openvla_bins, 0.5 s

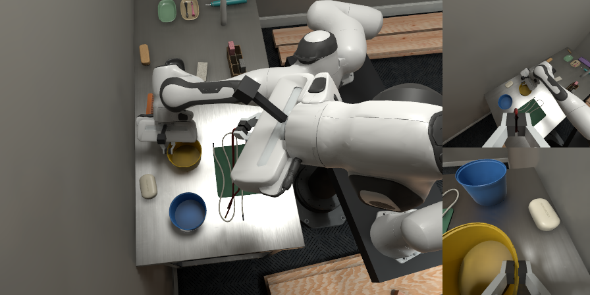R -183 10 1103, -1 96 29, -100 -2 3, 4. L 38 -31 530, -70 -9 71, 45 -83 34, 3. Camera 1087, -1 -38 -93

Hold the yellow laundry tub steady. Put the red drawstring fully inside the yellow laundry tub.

128 128 128 128 128 128 1 74 78 134 131 126 138 0
